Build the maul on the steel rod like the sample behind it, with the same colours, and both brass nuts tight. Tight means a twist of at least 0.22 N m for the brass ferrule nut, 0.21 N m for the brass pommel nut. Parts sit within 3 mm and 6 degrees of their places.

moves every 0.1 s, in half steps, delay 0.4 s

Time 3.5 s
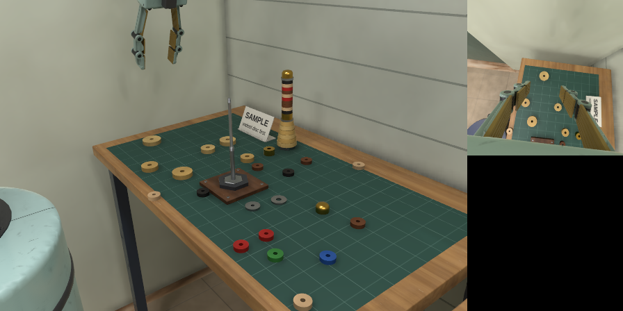C525 R442561563479593530582500557084e439399457

R484502523
R496500511
hold
hold
hold
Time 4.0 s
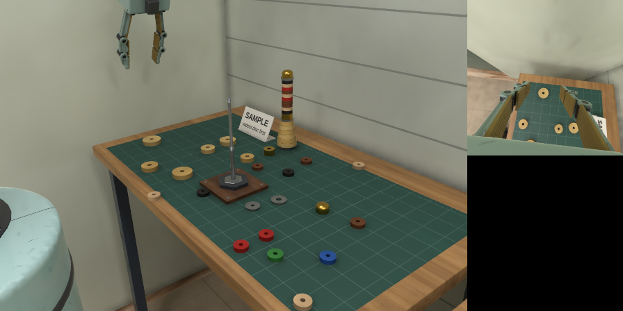C525 R431564577477591534583500556084e434405465

R502502499
R500510500e500510500
R500522500e500522500
R500532500e500532500
R500540500e500538500
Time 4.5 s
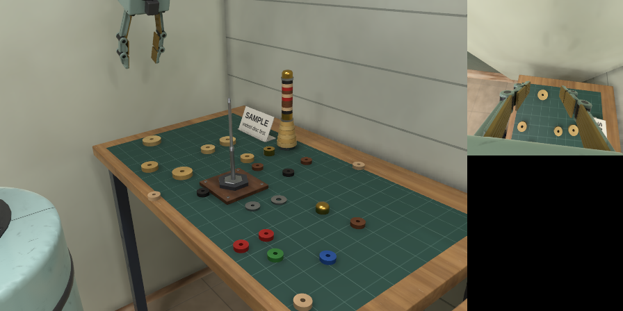C525 R431564578476591535583500556084e434405465

R500548500e501544502
R501552502e502546504
R500546500e501542502
R500540500e500540500
R500538500e499538498
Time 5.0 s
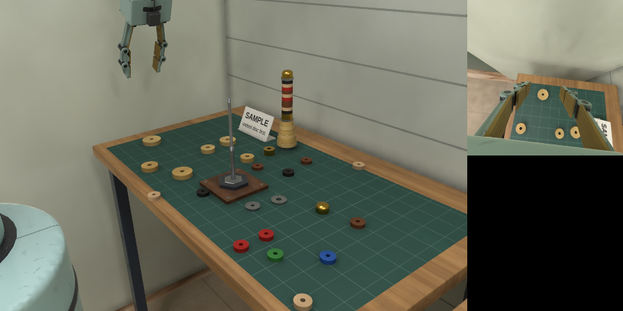C525 R431574578476591535583500556084e434414465

R500538500e499538498
R500538500e499540498
R500540500e500542500
R500540500e500540500
R500540500e500540500
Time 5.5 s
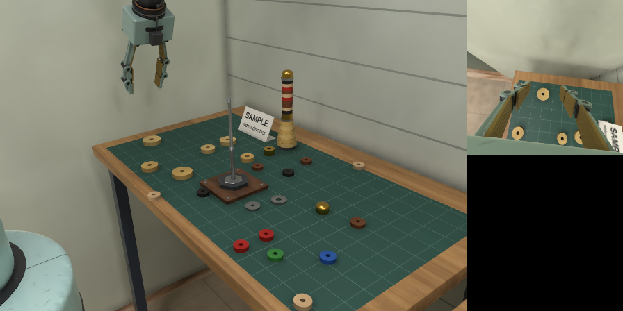C525 R431585578476591535583500556084e434426466

R500542500e500540500
R500540500e500540500
R500538500e499538498
R502538499e499540498
R500542500e500542500
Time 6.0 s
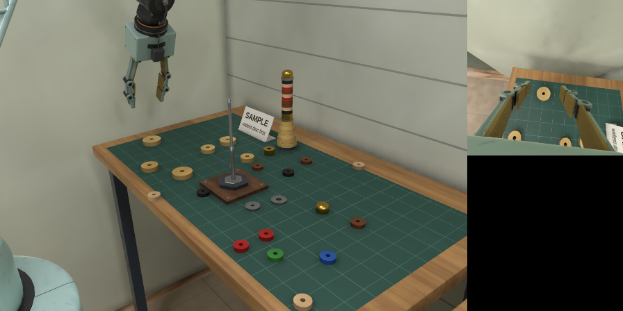C525 R431598578476591535583500556084e434437466

R500542500e500542500
R500542500e500542500
R500542500e500542500
R500538500e499540498
R500534500e500538496
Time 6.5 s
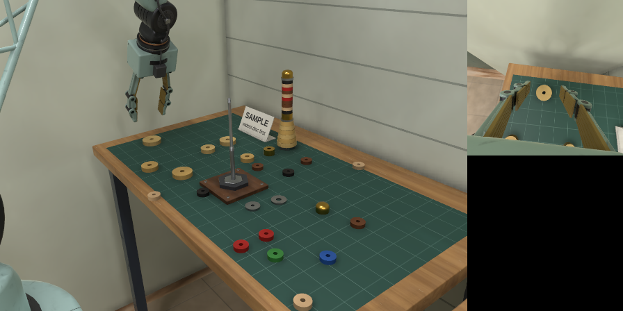C525 R431608578476591535583500556084e434448466

R500524500e499530494
R500514500e498518496
hold
hold
R499514503
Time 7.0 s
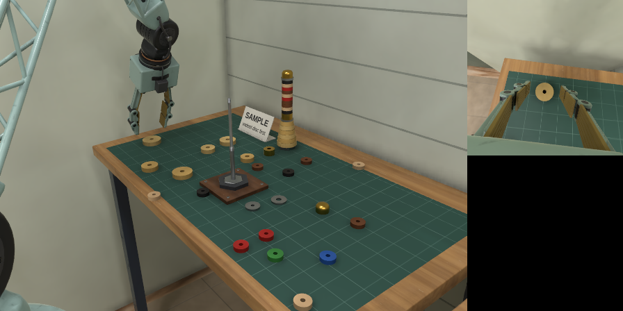C525 R431618578476591535583500556084e434459465

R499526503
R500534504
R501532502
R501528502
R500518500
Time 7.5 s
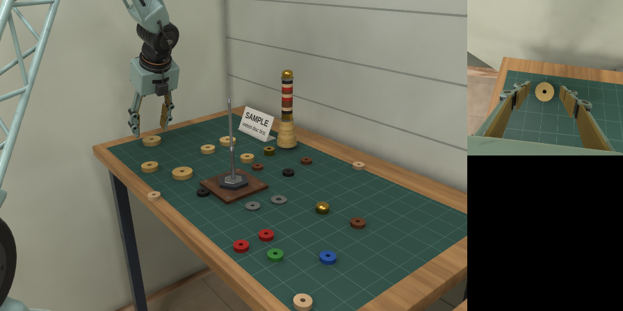C525 R431621578476591535583500556084e434461466

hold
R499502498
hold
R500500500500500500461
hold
